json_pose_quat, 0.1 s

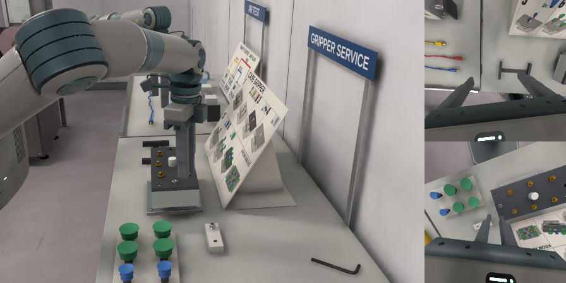R 559 -109 144, 0 0 -100, 36 93 0, 25. L 467 400 162, -1 0 -100, 30 -95 0, 127. Base. Camera 571 -1010 584, 5 92 -38, 100 -5 1
{"right": {"position": [0.559, -0.109, 0.144], "rotation": [0.000, 0.184, 0.983, 0.001], "gripper": 0.025}, "left": {"position": [0.467, 0.400, 0.162], "rotation": [0.001, -0.989, -0.150, 0.003], "gripper": 0.127}, "base": [0.000, 0.000, 0.000]}

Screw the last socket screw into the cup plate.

{"right": {"position": [0.572, -0.120, 0.138], "rotation": [0.002, -0.124, 0.992, -0.001]}}
